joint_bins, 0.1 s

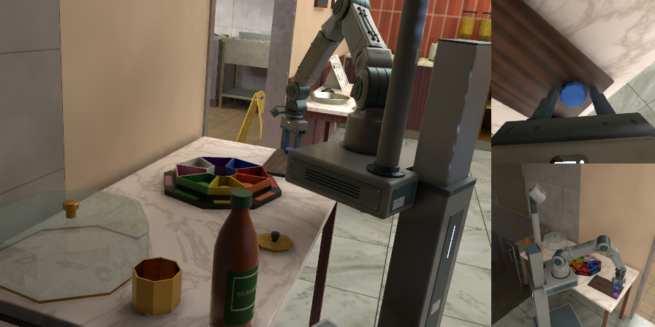R joints 40 54 18 101 -31 29 -76, 517 -232 29, 0 0 -100, 96 -27 0, 60. Torso joints 601. Base. Camera -608 1177 541, 66 -69 -31, -70 -71 8

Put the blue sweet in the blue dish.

128 128 128 128 128 128 128 96 128 128 128 128
